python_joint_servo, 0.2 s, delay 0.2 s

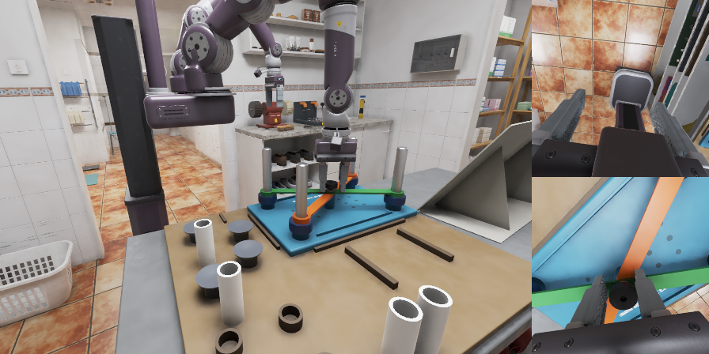R joints 41 50 12 115 2 3 -104, 308 -403 952, 0 0 -100, -88 48 0, 40. L joints -1 21 15 105 0 38 1, 438 179 1137, 0 0 -100, 0 -100 0, 94. Torso joints 874. Base. Camera -108 -884 1192, 40 86 -32, 90 -43 -2
right.servo_j([0.712, 0.867, 0.205, 2.016, 0.027, 0.055, -1.809])
right.gripper.move(0.040)
left.servo_j([-0.021, 0.373, 0.267, 1.829, 0.001, 0.672, 0.021])
left.gripper.move(0.094)
torso.move(0.874)
base.move(0.000, 0.000, 0.000)

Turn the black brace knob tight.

right.servo_j([0.623, 0.870, 0.205, 2.007, 0.002, 0.063, -1.694])
left.servo_j([-0.022, 0.381, 0.266, 1.821, 0.000, 0.676, 0.022])
base.move(0.000, 0.000, -0.001)
